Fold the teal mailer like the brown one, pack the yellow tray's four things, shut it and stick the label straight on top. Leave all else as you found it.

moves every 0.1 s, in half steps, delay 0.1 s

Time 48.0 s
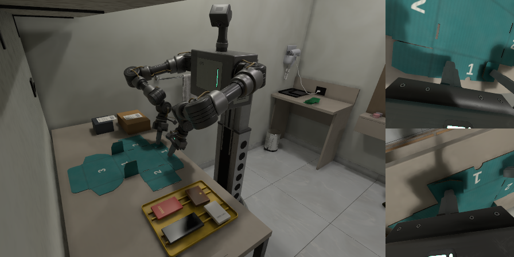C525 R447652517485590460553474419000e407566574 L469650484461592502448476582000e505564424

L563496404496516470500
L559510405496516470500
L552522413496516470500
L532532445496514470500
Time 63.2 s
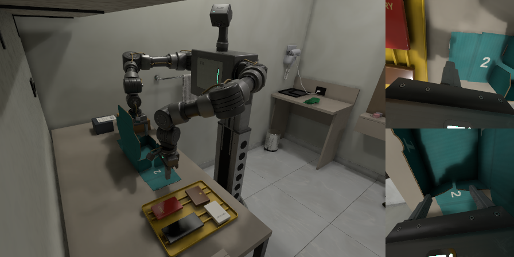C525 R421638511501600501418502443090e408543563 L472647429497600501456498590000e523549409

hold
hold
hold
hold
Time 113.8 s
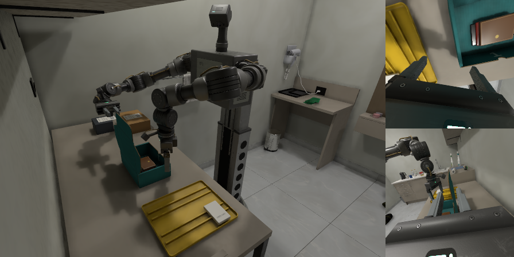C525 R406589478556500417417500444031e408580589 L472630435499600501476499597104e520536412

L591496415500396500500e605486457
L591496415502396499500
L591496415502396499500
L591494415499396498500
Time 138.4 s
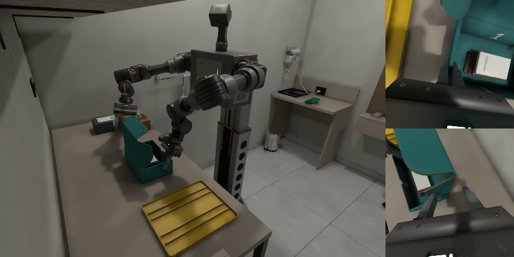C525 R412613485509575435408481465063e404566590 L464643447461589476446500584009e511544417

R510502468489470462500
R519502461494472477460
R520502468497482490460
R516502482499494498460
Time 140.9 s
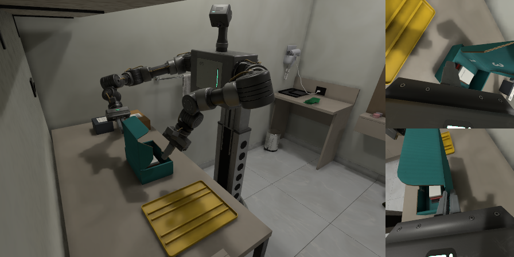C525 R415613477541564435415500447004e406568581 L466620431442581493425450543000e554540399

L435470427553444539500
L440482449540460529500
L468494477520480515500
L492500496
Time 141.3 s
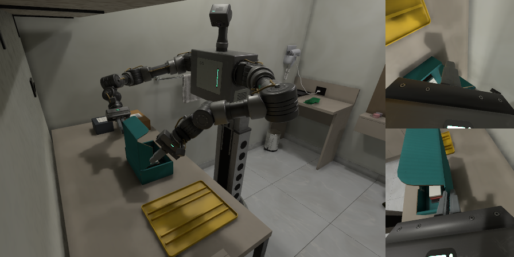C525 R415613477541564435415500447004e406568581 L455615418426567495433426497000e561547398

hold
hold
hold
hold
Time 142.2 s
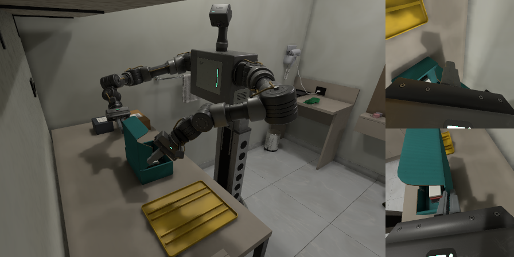C525 R415613477541564435415500447004e406568581 L454615418426567495433425495000e561547398

L464502551508502504500
L472502554508496501500e455502506
L491500549509490498500e464492504
L499500543510486497500
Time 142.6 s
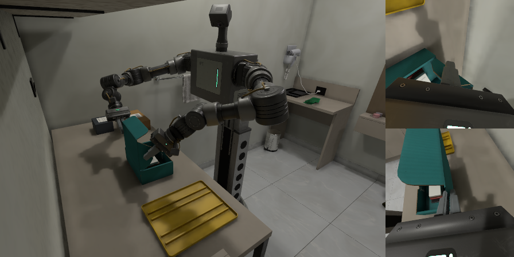C525 R415613477541564435415500447004e406568581 L449615428425566497434426489000e553547399

L499502540515486496500
L496502532519482495500
L494500521526476494532
L492492509538468489500
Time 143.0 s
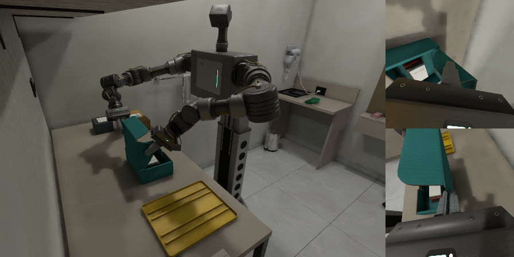C525 R415613477541564435415500447004e406568581 L449616434428569496434429474000e548547400

L490484498548462483540
L488484492557472481540
L487490487563486482540
L483496486563506482533e503502497
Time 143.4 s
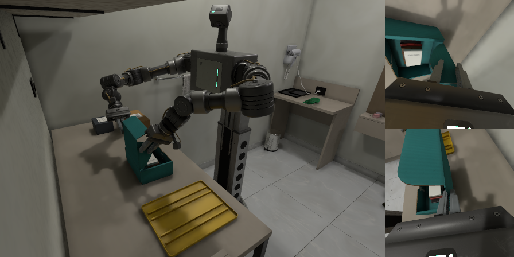C525 R415613477541564435415500447004e406568581 L447613434436577508437454438038e544543401

L481498487561522486500
L481500495558530488500
L481504505552530491500
L477502522538530492500
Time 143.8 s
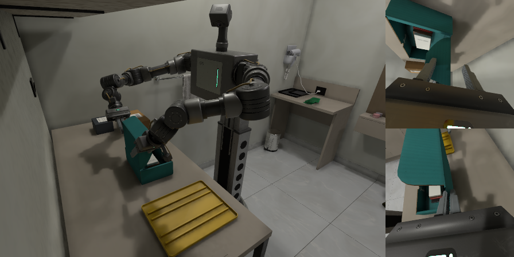C525 R415613477540564435415500447004e406568581 L443613431449571549424489436064e542546401

L474504534522528495460
L478500533510518500460
L488500523503506500460
L496500511500500500460
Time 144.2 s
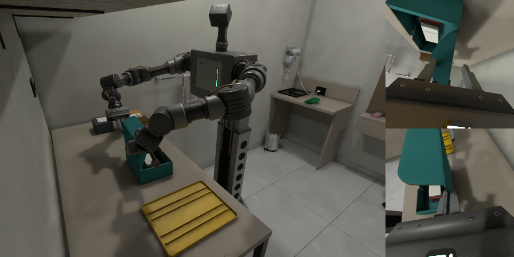C525 R414613477540564435415500447004e406568581 L438614437460564566414500448047e528549407

L501500504500500500460
hold
hold
L497500503500498500497
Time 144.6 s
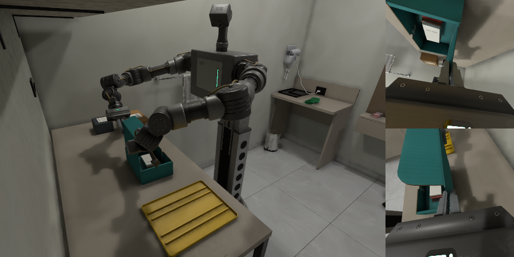C525 R415613477541564435415500447004e406568581 L439614437461564566414500449006e528549407

hold
L498500501
L498500501498498501506
hold
hold
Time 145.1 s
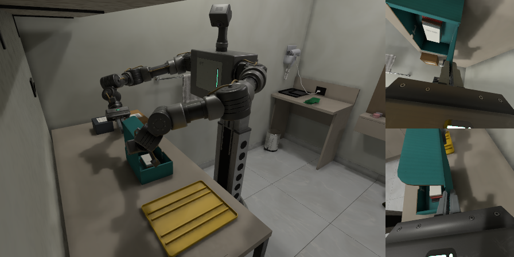C525 R415613477540564435415500447004e406568581 L439614438461564566414500449005e528549407

R515504509487502519500 L513504510488498520500
R531508519473502540500 L529508520475498542500
R549518527466502556500 L545518530465498558500
R550526529461502563500 L550526532461498563500e616544474
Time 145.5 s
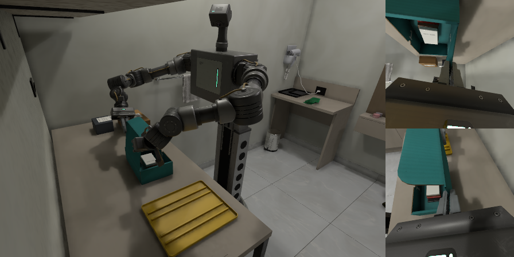C525 R420614480524562425419471450004e406576594 L444615441445561556418471451005e544553401

R547536526457500567500 L545536530460498567500e611558486
R542542522458500568500 L540544527459498570500e595574499
R539546519460500564500 L536548525461500566500e574580509
R531544516466500554517 L528544518465500555514
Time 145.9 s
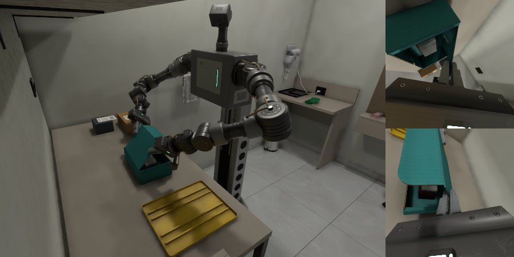C525 R429622486499542409445424466004e415595611 L453622446419541541445424467005e564566400

R519528510480502532500 L519534510470508527500
R509510508493500514500 L511524504467516498526
R502492524505496506500 L503514497451532473500
R501480548515490509500e469446531 L502510493434546458517
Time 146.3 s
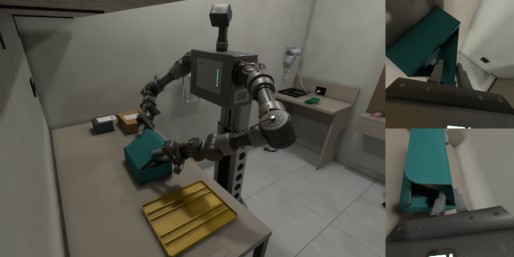C525 R432625488493534406458414472022e422602616 L456627447418543539450414489032e565569401

R495466566521484513500e454414538 L503508485428550453500e394390497
R491458567527484514478 L503508479430546456516e387396511
R512446534526498497500 L502508475444536466500
R540436495523518478500 L501508476458526475500
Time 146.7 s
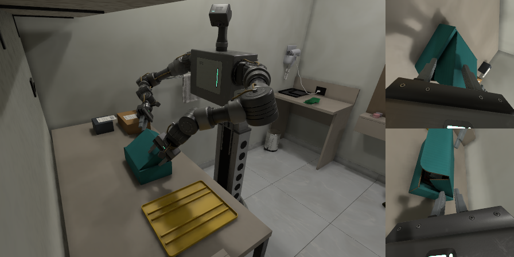C525 R431617500498547412468416456014e414588622 L456628444449580531434440545062e547550400

R560446463520530471500 L502512477475516482500
R569468443519534469500 L497512484487508490500
R576490432519534469500 L496514493493504495500
R583504434519534469500e509402282 L497510497
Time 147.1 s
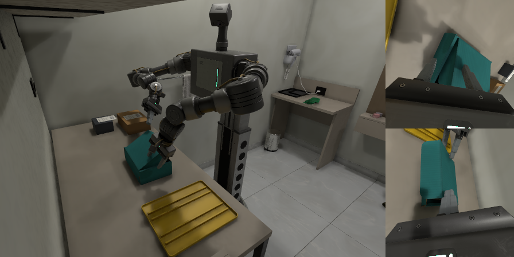C525 R446608490491561421439434456000e405570589 L455630440460589522434456561062e535542404

R587512439520534468500
R594522438520538465500e566398297
R603530436522540464500e593390311
R588540440517532473500e589440359 Le497492503
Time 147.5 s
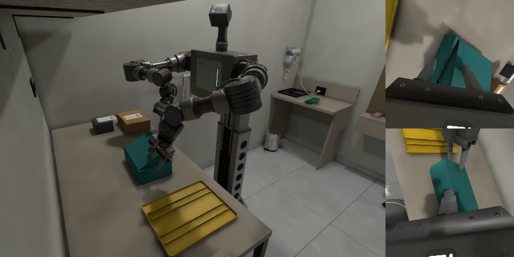C525 R462612479489572431418454465000e412554557 L455631440460589521434456561062e535543404

R566544448509516485500e569498417
R539534468e536526462
R513514487
R502502499
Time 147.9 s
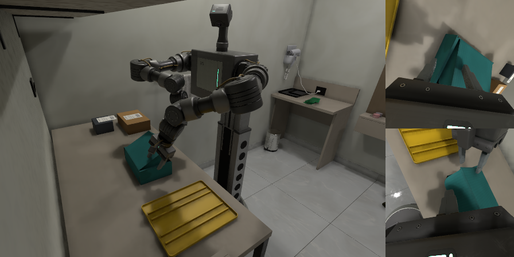C525 R474619469489577437411464472000e426549536 L455631440460589521434456561062e534542404

hold
R503500500
R493518495500502500500
R475548489
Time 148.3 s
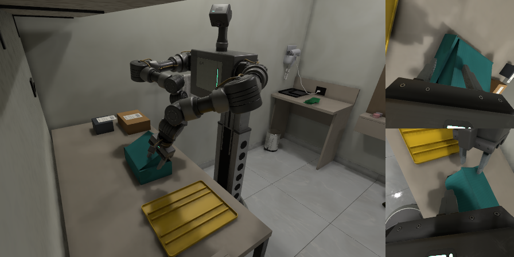C525 R474621469489577437411464472000e426551536 L455631440460589521434456561062e534542404

R464556485500502500500
R466540484
R466518481
R466504481 L501500502
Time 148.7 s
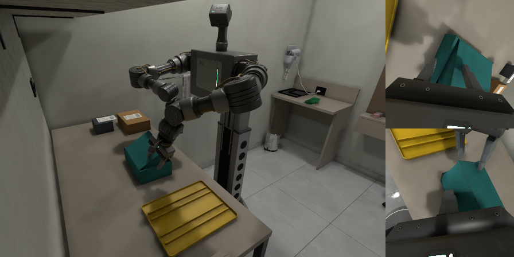C525 R467629465488577437411464473000e423560541 L455631440460589521434456561062e534542404

R474502485 L503504503
R488508495e500500503 L505514503
R497510500 L507518505
hold
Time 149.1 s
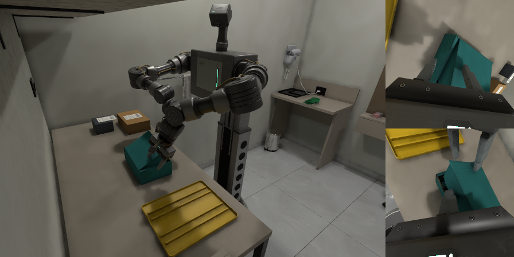C525 R464631464488577437411464473000e422560543 L455631441460589521434456561063e535542404

hold
hold
R505508503 L505518503
R514514507 L508528504
R524508514 L508534504
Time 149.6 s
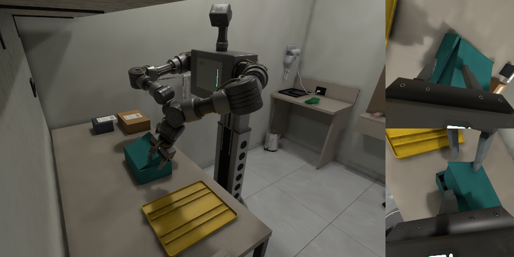C525 R465632464488577437411464473000e422561543 L456632441460589522434455561062e535543404

R529490523 L505532503
R520458546 L503530500
R504436561e487438503 L500526500
R496452545 L500518500
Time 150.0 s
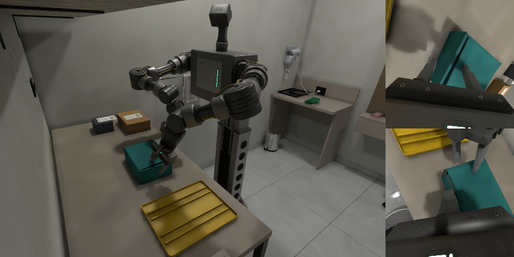C525 R469628471488577437411464473000e422556542 L457639441460589522434456561062e534548404

R497482518 L498510501
hold
R499500498
hold
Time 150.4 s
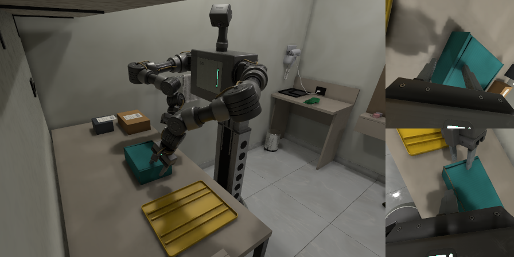C525 R469623475488577437411464473000e421553542 L457640441460589522434456561062e534548404

hold
R469482510501500504530 L501476502
R434466521503498510500 L498444501499500498460
R402470532506496513500 L486414499502496499460
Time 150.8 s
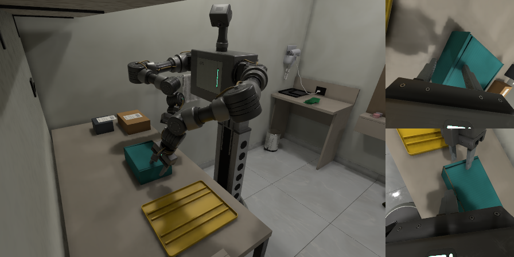C525 R465621476486577437412462473000e418550546 L457637441460589522434456561062e535545404

R387488539506494516500 L473408499506490495460e488440507
R379498543506494516500 L437432495520470489460
R375500541506494516500e453498606 L402466488533448483472
R374502539506494516500e460498606 L382490483543436480500
